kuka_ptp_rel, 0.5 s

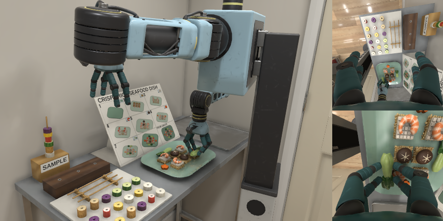R joints 4 46 -74 132 15 -88 88, 162 -117 61, 0 0 -100, 99 -17 0, 21, tips 19 -19 130, 19 18 131, -19 19 131, -19 -20 131. L joints 93 74 -85 136 -84 95 41, 341 240 346, 0 0 -100, 93 -36 0, 112, tips 19 66 131, 19 -66 131, -19 -66 131, -19 66 131. Torso joints 861. Base. Camera -134 899 560, 38 -87 -30, -91 -41 4

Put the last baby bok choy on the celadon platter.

R: PTP_REL {A1 -1.13, A2 -5.17, A3 -1.02, A4 -5.12, A5 -3.01, A6 0.33, A7 2.28}
R: GRIP(6.0)
